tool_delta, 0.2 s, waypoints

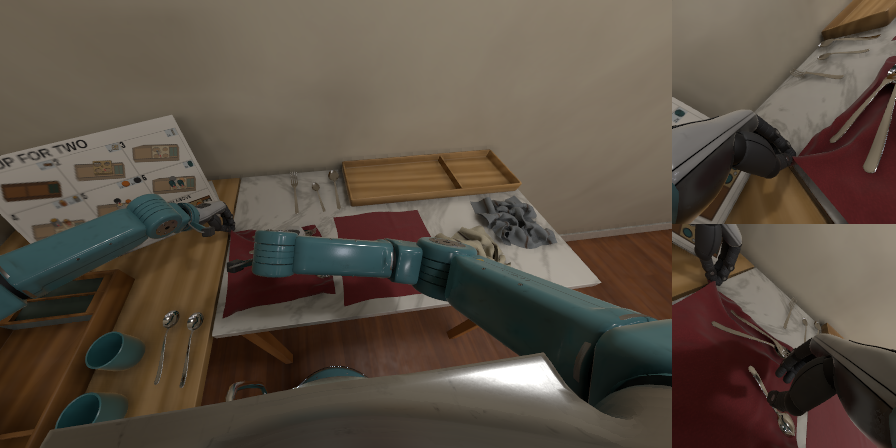R -102 505 280, 1 100 -3, 5 2 100, 23, tips 15 28 124, 21 66 125, 4 67 125. L -315 531 387, 9 100 2, -8 2 -100, 0, tips 14 -51 120, 22 -55 126, 4 -51 124. Base. Camera 1402, 0 79 61, 100 0 0

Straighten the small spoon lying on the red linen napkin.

R505502501498501512494t500503500i500498499m500500500 L500499500500500500501t502495498i498513495m501503499 B500500500
